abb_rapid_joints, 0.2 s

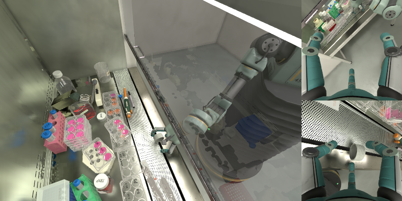R joints 31 13 18 99 99 143 -126, 491 -508 35, 13 -50 -85, -83 -52 19, 79, tips 0 -48 146, 40 24 146, -41 24 147. L joints 59 46 -55 142 -136 68 -83, 403 19 229, 34 -79 -50, -91 -41 2, 142, tips 0 82 147, 71 -41 147, -71 -41 147. Torso joints 340. Camera 792 -430 677, -60 -27 -76, -42 91 1
T_ROB_R: MoveAbsJ [30.8,13.1,17.9,98.8,98.7,143.2,-126.4], vmax, fine, tool0;
T_ROB_R: g_MoveTo 79.4;
T_ROB_R: Set_thumb [0.0,-48.4,146.3];
T_ROB_R: Set_index [40.4,24.1,146.3];
T_ROB_R: Set_middle [-41.1,24.0,146.7];
T_ROB_L: MoveAbsJ [59.2,45.8,-54.9,142.2,-135.9,68.1,-83.0], vmax, fine, tool0;
T_ROB_L: g_MoveTo 142.1;
T_ROB_L: Set_thumb [0.0,82.0,146.6];
T_ROB_L: Set_index [71.1,-41.0,146.5];
T_ROB_L: Set_middle [-71.1,-41.1,146.5];
Set_torso [340.5];

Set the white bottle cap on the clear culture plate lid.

T_ROB_R: MoveAbsJ [30.3,13.0,23.6,103.3,103.5,144.1,-120.8], vmax, fine, tool0;
T_ROB_R: g_MoveTo 79.2;
T_ROB_R: Set_thumb [0.0,-47.3,146.8];
T_ROB_R: Set_index [40.4,24.2,146.5];
T_ROB_R: Set_middle [-40.9,24.0,146.7];
